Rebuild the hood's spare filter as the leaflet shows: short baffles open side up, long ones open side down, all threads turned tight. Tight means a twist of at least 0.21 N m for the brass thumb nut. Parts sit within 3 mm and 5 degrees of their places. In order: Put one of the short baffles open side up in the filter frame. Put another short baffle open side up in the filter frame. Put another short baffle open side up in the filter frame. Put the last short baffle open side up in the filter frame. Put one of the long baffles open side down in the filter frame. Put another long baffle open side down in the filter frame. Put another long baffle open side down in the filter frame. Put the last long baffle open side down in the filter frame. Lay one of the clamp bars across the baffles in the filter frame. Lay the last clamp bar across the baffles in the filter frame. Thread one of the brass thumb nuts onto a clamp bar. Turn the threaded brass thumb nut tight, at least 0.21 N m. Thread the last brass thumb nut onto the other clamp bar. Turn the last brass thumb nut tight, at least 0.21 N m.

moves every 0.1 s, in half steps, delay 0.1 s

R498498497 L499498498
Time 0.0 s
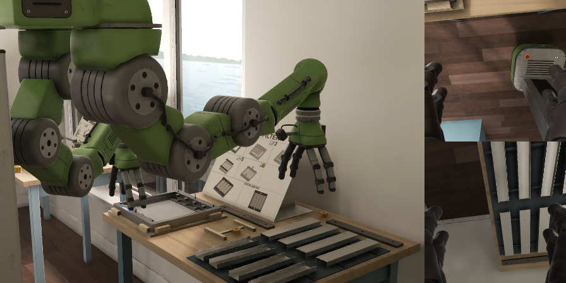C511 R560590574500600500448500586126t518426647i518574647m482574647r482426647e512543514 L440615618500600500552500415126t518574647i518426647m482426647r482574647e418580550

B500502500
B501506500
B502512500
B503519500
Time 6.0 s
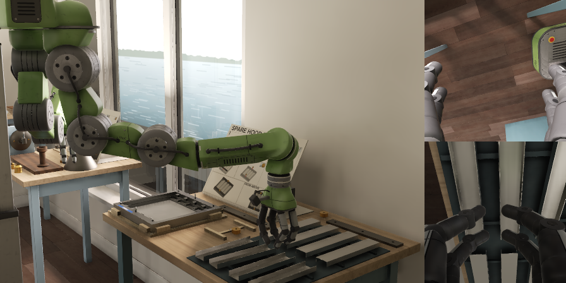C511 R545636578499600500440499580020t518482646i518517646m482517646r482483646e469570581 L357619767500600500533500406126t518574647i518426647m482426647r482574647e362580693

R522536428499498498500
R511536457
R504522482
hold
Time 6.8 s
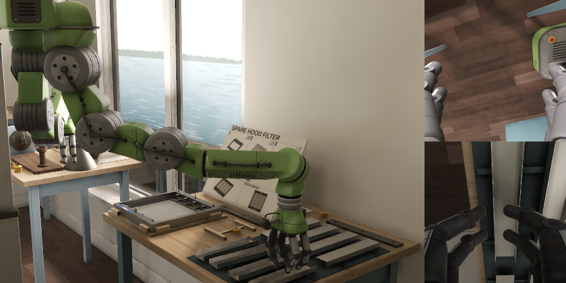C511 R549643568500600500440500580020t518482646i518518646m482518646r482482646e473570576 L357619767500600500533500406126t518574647i518426647m482426647r482574647e362580693

hold
hold
R497498499 L496498497
hold
L497500499
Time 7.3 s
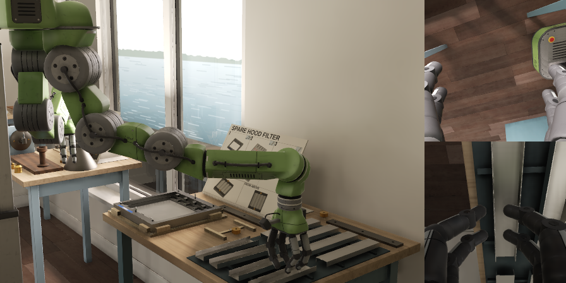C511 R549643568500600500440500580020t518482646i518518646m482518646r482482646e473570576 L357619766500600500533500405126t518574647i518426647m482426647r482574647e362580693

hold
R502506499t500504500i500496500m500496500r500505500
R503522498
R503530498t500504500i500495500m500495500
R502528499t500504500i500495500m500495500r500505500
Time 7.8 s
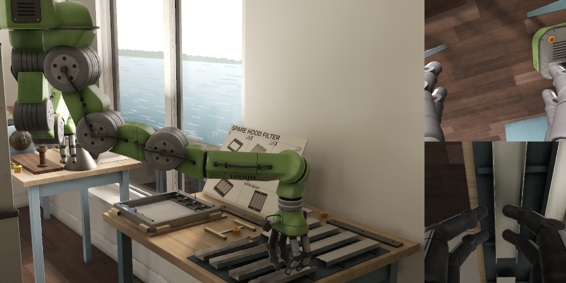C511 R549646568499600500439500580014t518485646i518515646m482515646r482485647e474571576 L357619766500600500533500406126t518574647i518426647m482426647r482574647e362580693

R498520501t500504500i500495500m500495500r500505500
R497512499t500504500i500495500m500495500r500505500
R497506499t500504500i500495500m500495500r500505500
Rt500504500i500495500m500495500r500505500
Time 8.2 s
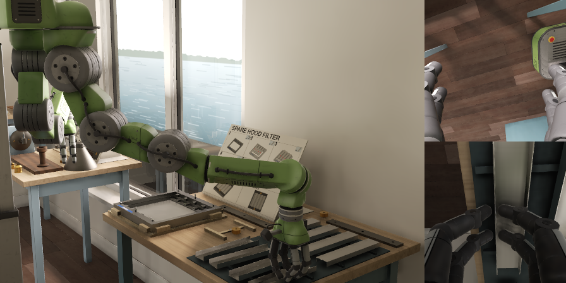C511 R550650567499600500440500580004t518490646i518510647m482510647r482490647e475572576 L357619766500600500533500406126t518574647i518426647m482426647r482574647e362580693

Rt500504500i500498500m500499500r500505500
Rt500504501i500501500m500501500r500501500
Rt500504498i500492496m500492496r500508496
Rt500512493i500478489m500478489r500520489
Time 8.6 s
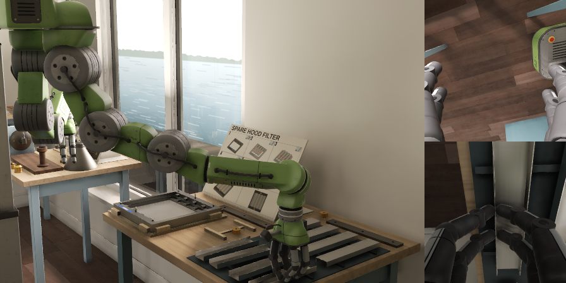C511 R550650567500600500440500580000t518494647i518509647m482509647r482493647e475572576 L357619766500600500533500406126t518574647i518426647m482426647r482574647e362580693

Rt500520487i500467479m500467479r500531480
Rt500522486i500466478m500466478r500533478
Ri500468479
R497496499t500521487m500468479
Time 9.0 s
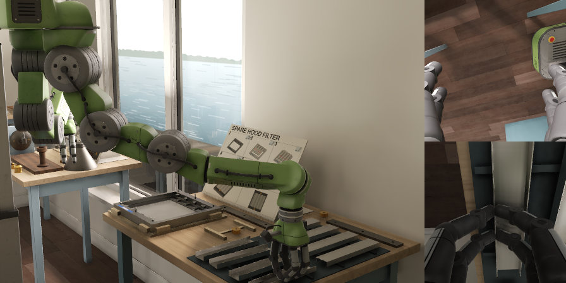C511 R550651568500600500440500580000t518494645i518506646m482506646r482495646e475572576 L357619766500600500533500406126t518574647i518426647m482426647r482574647e362580693

hold
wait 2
R498496501
R498492501
R497482499
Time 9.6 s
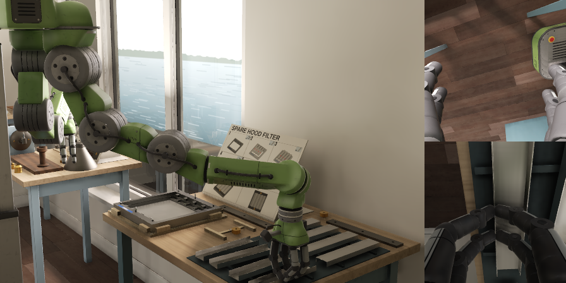C511 R549650568500600500440500580000t518494645i518506646m482506646r482495646e474572576 L357619766500600500533500406126t518574647i518426647m482426647r482574647e362580693

R497472502
R484472520
R467478544
R451484568
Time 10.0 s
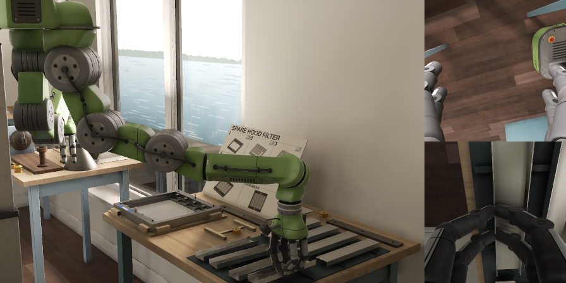C511 R547645571500600500440500580000t518494645i518506646m482506646r482495646e470573578 L357619766500600500533500406126t518574647i518426647m482426647r482574647e362580693

R441488583
R436492591499500503500
R437494592
R439494591
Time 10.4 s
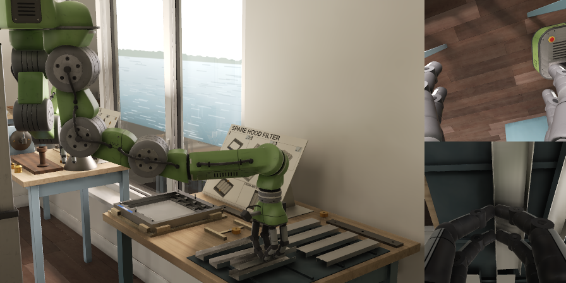C511 R535643589500600499440501580000t518494645i518506646m482506646r482495646e457578586 L357619766500600500533500406126t518574647i518426647m482426647r482574647e362580693

R438494594500500504500
R441496595
R446496596 L499498498
R449496597
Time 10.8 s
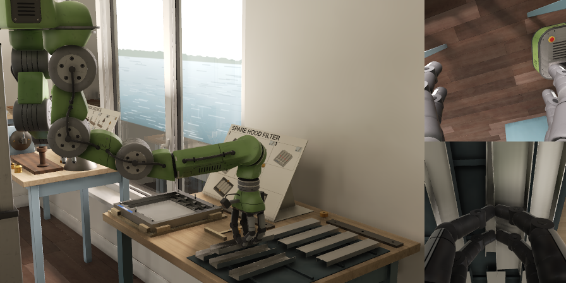C511 R523642609499600498439501580000t518494645i518506646m482506646r482495646e448581592 L357619767500600500533500406126t518574647i518426647m482426647r482574647e362580693

R450494599501500502500
R452496598
R452496598499500503500
R449496597
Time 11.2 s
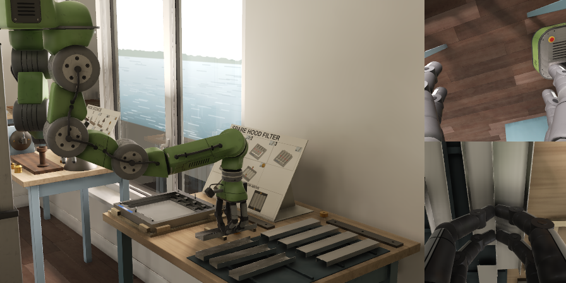C511 R512641630498600497440501580000t518494645i518506646m482506646r482495646e444582598 L357619767500600500533500406126t518574647i518426647m482426647r482574647e362580693

R442496594502500503500
R438494590
R433494585501500502500
R428496581
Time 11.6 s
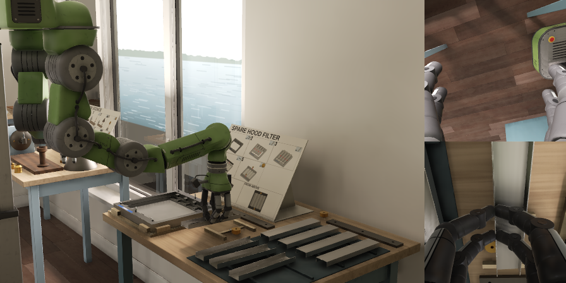C511 R499641651497600497440501580000t518494645i518506646m482506646r482495646e441582605 L357619767500600500533500406126t518574647i518426647m482426647r482574647e362580693

R427496579501500502500
R427496579
R427496582502500503500
R429496583
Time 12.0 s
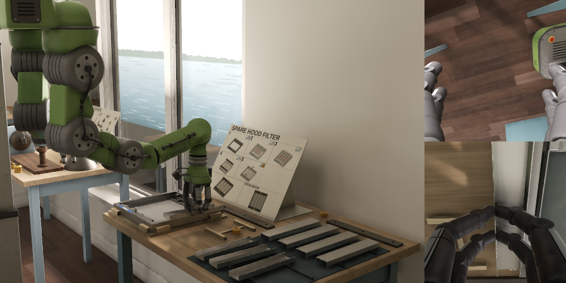C511 R484640669496600496440501580000t518494645i518506646m482506646r482495646e438582612 L357619767500600500533500406126t518574647i518426647m482426647r482574647e362580693

R431496582501500502500
R432496584e495498528 Le500482496
R433496585501500502500
R434494587499500503500
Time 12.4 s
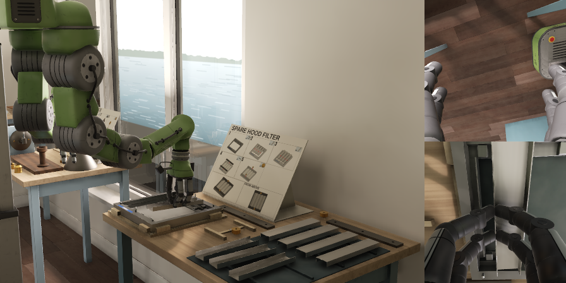C511 R468640688495600496440500580000t518494645i518506646m482506646r482495646e436580623 L357619767500600500533500405126t518574647i518426647m482426647r482574647e362577692

R436496586
R436496586501500502500
R437496583
R450498567
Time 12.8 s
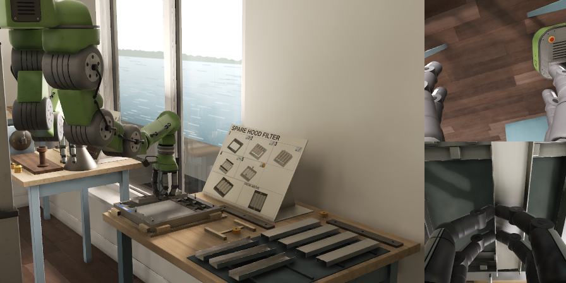C511 R454640707494600494440501580000t518494645i518506646m482506646r482495646e433574639 L357619767500600500533500405126t518574647i518426647m482426647r482574647e362577692

R465502545
R484500520
R496498505
R503498496503500501500
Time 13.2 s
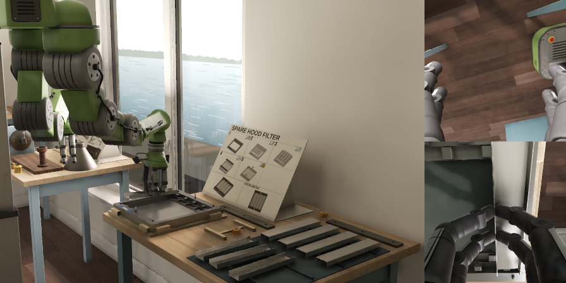C511 R448640716494600494440501580000t518494645i518506646m482506646r482495646e432571644 L357619767500600500533500406126t518574647i518426647m482426647r482574647e362577692

R503498496
R501500497
R501512497
R501526493
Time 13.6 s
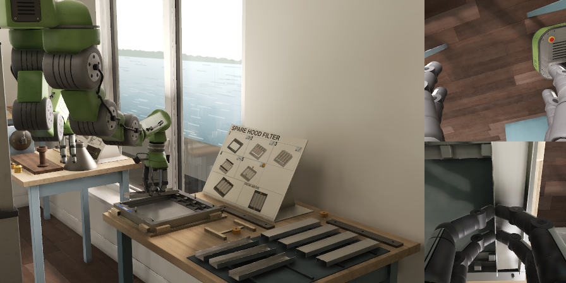C511 R448641716494600495440500580000t518494645i518506646m482506646r482495646e432571644 L357619767500600500533500405126t518574647i518426647m482426647r482574647e362577692

R501526493
R500518496503500501500
R502510499
R503504501
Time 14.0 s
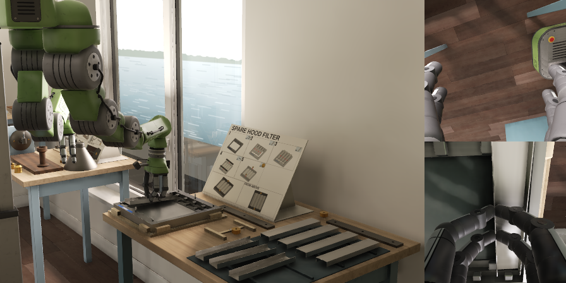C511 R448646715493600496440499580000t518494645i518506646m482506646r482495646e433572644 L357619767500600500533500406126t518574647i518426647m482426647r482574647e362577692

R502504499503500496500
R498508497505500493500
R497510495509500491500
R497508495507500492500
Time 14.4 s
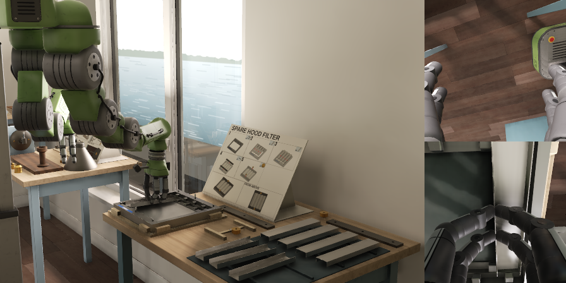C511 R448648716497600498440500580000t518494645i518506646m482506646r482495646e431575642 L357619767500600500533500406126t518574647i518426647m482426647r482574647e362577692

R497504495504500495500
hold
hold
hold
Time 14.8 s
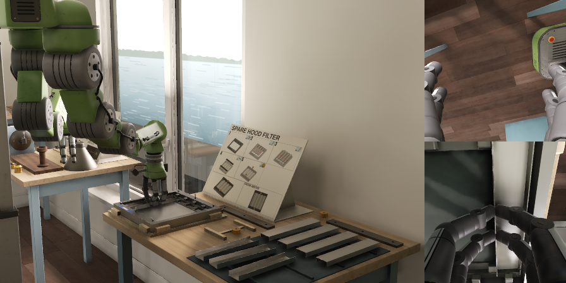C511 R448649715500600501440499580000t518494645i518506646m482506646r482495646e430577640 L357619767500600500533500406126t518574647i518426647m482426647r482574647e362577692

hold
hold
R502498495
hold
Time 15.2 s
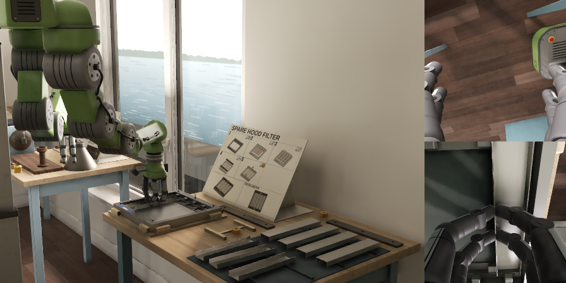C511 R448649715500600501440499580000t518495645i518506646m482506646r482495646e430577640 L357619767500600500533500406126t518574647i518426647m482426647r482574647e362577692

hold
R500500496t500516491i500475486m500475486r500525485
Rt500506497i500491496m500491496r500509496
Rt500499500i500501500m500501500r500499500
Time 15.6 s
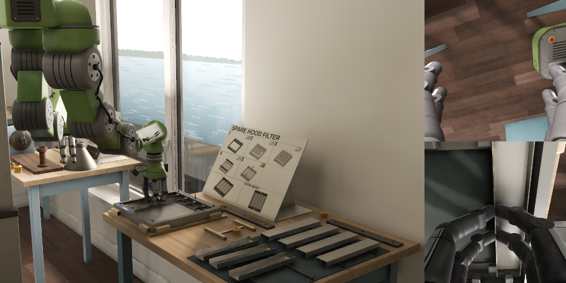C511 R448650715500600501440499580000t518494645i518506646m482507646r482494646e430577640 L357619767500600500533500406126t518574647i518426647m482426647r482574647e362577692

R500496496t500499500i500501500m500501500r500499500
Rt500498500i500501500m500501500r500498500
R501496497t500498499i500501499m500501499
R501492497t500494500i500505499m500505499r500493500
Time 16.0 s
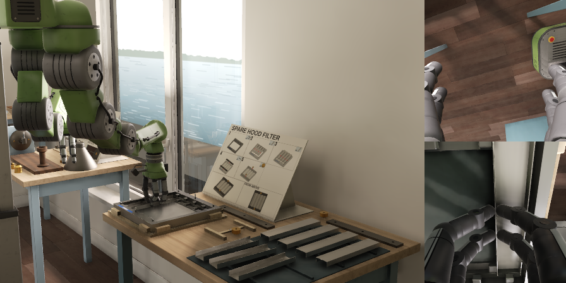C511 R448649715500600501440499580002t518492645i518509647m482510647r482492646e430577640 L357619767500600500533500406126t518574647i518426647m482426647r482574647e362577692

R500486496t500491501i500510500m500510500r500490500
R498478497t500492501i500510500
R502472495t500495501i500506501m500506501
R516474475t500497500m500502500r500497500
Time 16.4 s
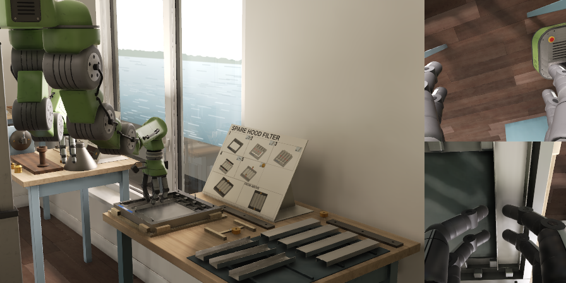C511 R449645715500600501440499580020t518483646i518519646m482518647r482483646e430577639 L357619767500600500533500405126t518574647i518426647m482426647r482574647e362577692

R532482450
R548490425t500499500
R559496408
R562500401
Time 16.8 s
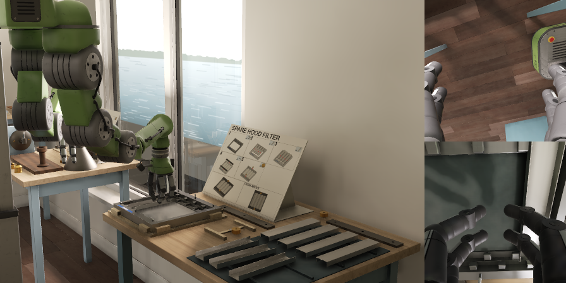C511 R458643701500600501440499580021t518482646i518519647m482519646r482482646e432583627 L357619767500600500533500406126t518574647i518426647m482426647r482574647e362577692

R563500403
R564500405
R564500405
R563502403
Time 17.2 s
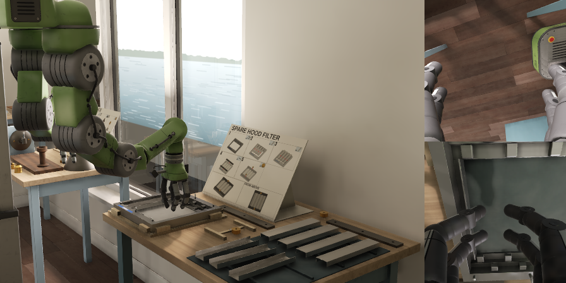C511 R472643680499600502440498580021t518482646i518519647m482519646r482482646e434587613 L357619767500600500533500406126t518574647i518426647m482426647r482574647e362577692

R563502403
R565500402
R565498402
R565500402
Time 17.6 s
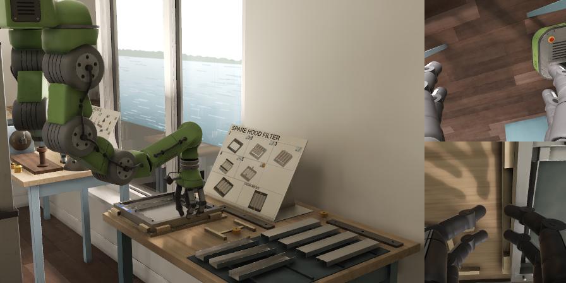C511 R486643660499600502440498580021t518482646i518519647m482519646r482482646e434589603 L357619767500600500533500406126t518574647i518426647m482426647r482574647e362577692

R565502402e506492469 Le500502500
R563500403
R563500403
R565500402
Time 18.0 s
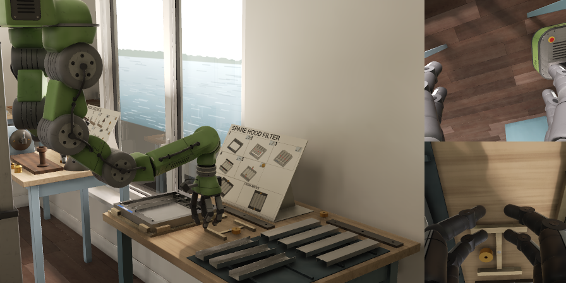C511 R499643640499600501440498580021t518482646i518519647m482519646r482482646e436588596 L357619767500600500533500406126t518574647i518426647m482426647r482574647e362577693

R563500403
R563500403
R563500403
R563500403
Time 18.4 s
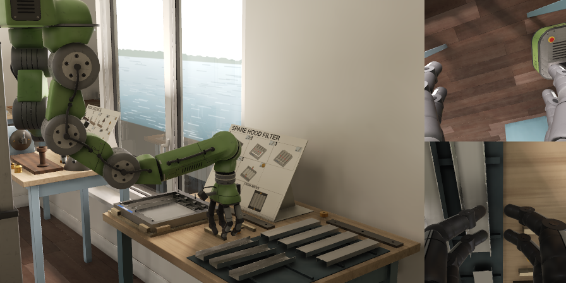C511 R513643619499600501440498580021t518482646i518519647m482519646r482482646e442587592 L357619767500600500533500406126t518574647i518426647m482426647r482574647e362577693

R563500403
R564498405
R564498405
R563498403
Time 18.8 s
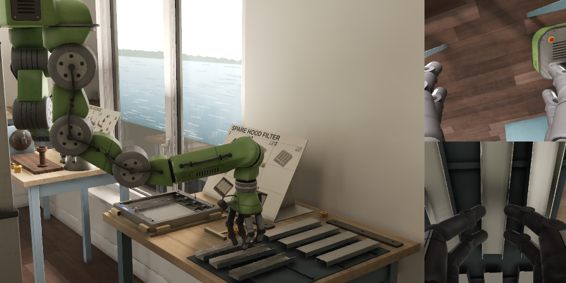C511 R527643599499600501440498580021t518482646i518519647m482519646r482482646e452584588 L357619767500600500533500406126t518574647i518426647m482426647r482574647e362577693

R560498407
R548502425
R533504448
R517502472
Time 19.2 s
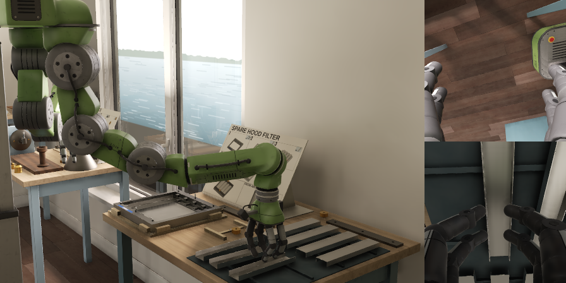C511 R538644583499600501440498580021t518482646i518519647m482519646r482482646e461580583 L357619766500600500533500406126t518574647i518426647m482426647r482574647e362577693

hold
hold
hold
hold
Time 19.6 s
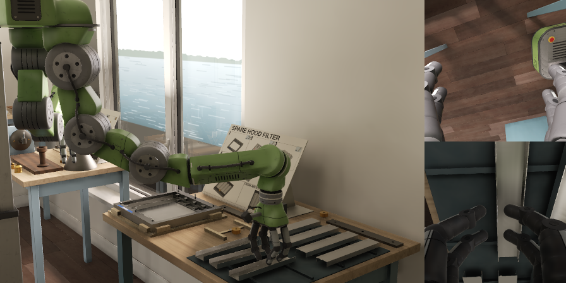C511 R538644582499600501440499580021t518482646i518519647m482519646r482482646e462580582 L357619766500600500533500406126t518574647i518426647m482426647r482574647e362577693

R500500500
R498508501t500504500i500495500m500496500r500504500
R497520504499498498500
R497526504t500504500i500494500m500496500r500504500
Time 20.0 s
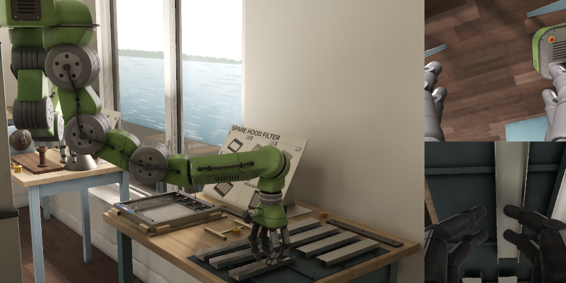C511 R538646583500600500439500579016t518484646i518516647m482516646r482484646e461581583 L357619766500600500533500406126t518574647i518426647m482426647r482574647e362577693

R497524502t500504500i500494500m500495500r500504500
R497518499t500504500i500494500r500504500
R499514498t500504500i500494499m500495500r500504500
Rt500504500i500494499m500495500r500504500
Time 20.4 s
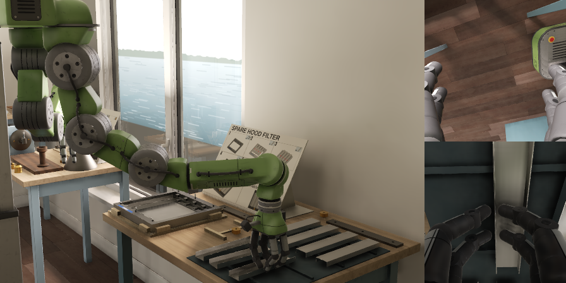C511 R538650583500600500439500579005t518489646i518509647m482512646r482488646e461582583 L357619766500600500533500406126t518574647i518426647m482426647r482574647e362577693

R497502499t500504500i500495500m500495500r500504500
Rt500504500i500500501m500495500r500504500
Rt500504500i500501500m500495500r500505500
Rt500501499i500498499m500499499r500501499
Rt500509495i500484492m500487493r500513493
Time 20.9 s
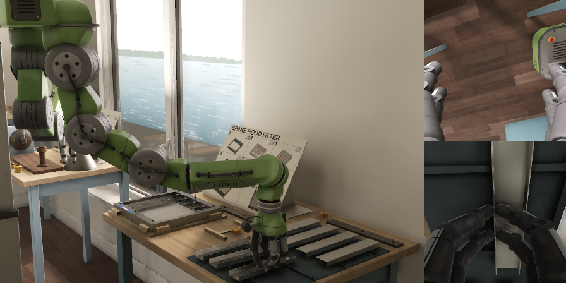C511 R538650583500600500439500579000t518492647i518508647m482507647r482492647e461582583 L357619766500600500533500406126t518574647i518426647m482426647r482574647e362577693

Rt500518490i500471484m500474484r500525485
Rt500523486i500465477m500467478r500532479
R499496498i500467478m500469479
R499488498m500470480
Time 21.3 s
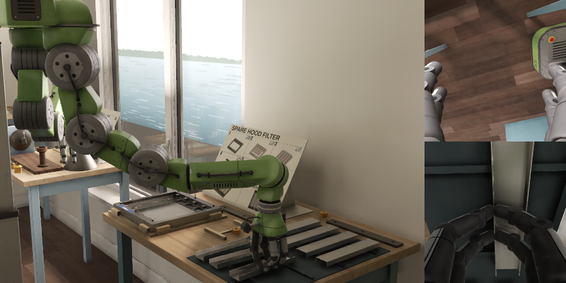C511 R538651583500600500439500579000t518493646i518505646m482505645r482493645e461582583 L357619767500600500533500406126t518574647i518426647m482426647r482574647e362577693

R499476498i500468479
R490472510
R475472532
R457480558498500501500
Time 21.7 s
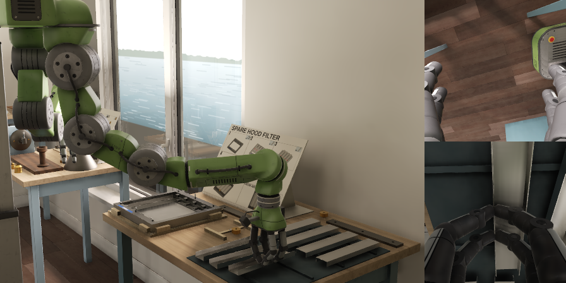C511 R536646586500600500439500579000t518494646i518505646m482505645r482493645e458583584 L357619766500600500533500406126t518574647i518426647m482426647r482574647e362577693

R445486579
R438490590499500503500
R436492591
R437492592500500504500
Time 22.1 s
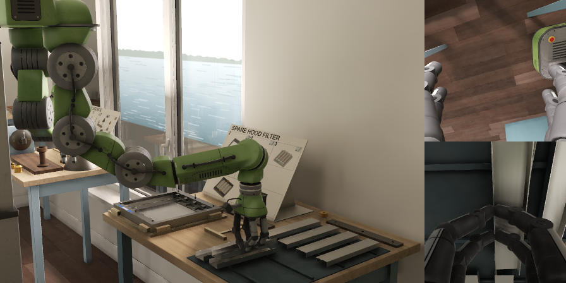C511 R523643604500600499439501579000t518494645i518505646m482505645r482494645e448586589 L357619767500600500533500406126t518574647i518426647m482426647r482574647e362577692

R441494595
R443494596499500503500
R444494597
R444494597
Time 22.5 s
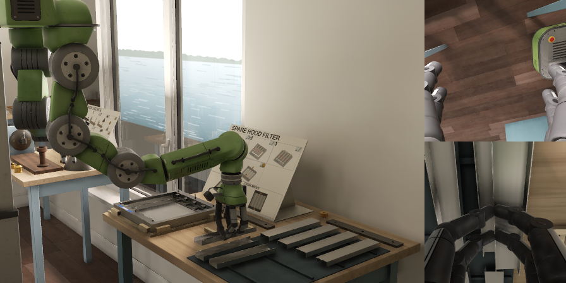C511 R511642625499600497439501579000t518494645i518505646m482505645r482494645e442587595 L357619767500600500533500406126t518574647i518426647m482426647r482574647e362577693

R444496597502500503500
R442494594
R438494590499500503500
R431496586
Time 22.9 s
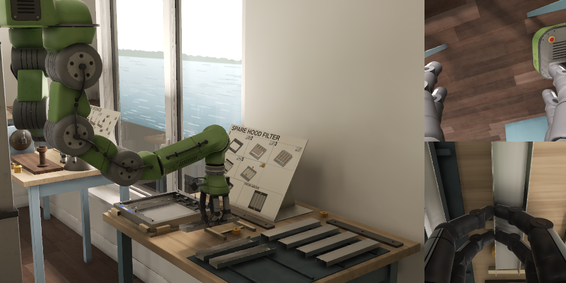C511 R498641646497600496439501579000t518494645i518505646m482505645r482494645e439587601 L357619767500600500533500406126t518574647i518426647m482426647r482574647e362577693

R428496584502500503500
R428496584502500503500
R429496583
R430496585501500502500
